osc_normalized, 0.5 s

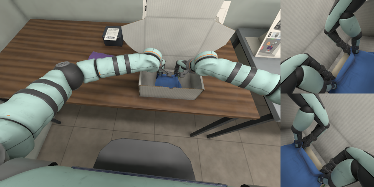R 537 -139 55, -4 11 -99, 95 30 0, 0, tips 13 32 105, 18 42 106, 4 44 106. L 535 -56 54, -4 -11 -99, -96 29 1, 0, tips 13 -32 105, 18 -41 105, 4 -38 105. Base. Head 6 54. Camera 131 6 567, 47 6 -88, 10 -100 -1

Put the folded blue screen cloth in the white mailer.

[0.099, -0.002, -0.087, 0.000, 0.000, 0.000, 1.00, 0.000, 0.000, 0.000, 0.000, 0.000, 0.000, 0.000, 0.000, 0.000, 0.101, 0.000, -0.087, 0.000, 0.000, 0.000, 1.00, 0.000, 0.000, 0.000, 0.000, 0.000, 0.000, 0.000, 0.000, 0.000, 0.000, 0.000, 0.000, 0.000, 0.000]
